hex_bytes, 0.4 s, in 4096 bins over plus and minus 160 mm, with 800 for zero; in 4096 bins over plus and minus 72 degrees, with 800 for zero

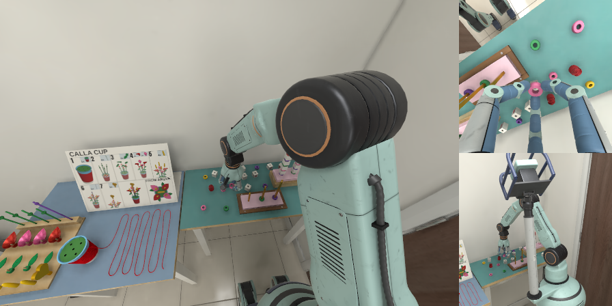R 11 604 382, -1 100 1, -61 -1 80, 21, tips 0 -19 146, 17 9 146, -16 9 146. Base. Camera 1523, 0 72 69, 100 0 0

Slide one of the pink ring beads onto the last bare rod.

60E4E4755800800800F3A800800800800800800800800800800800800
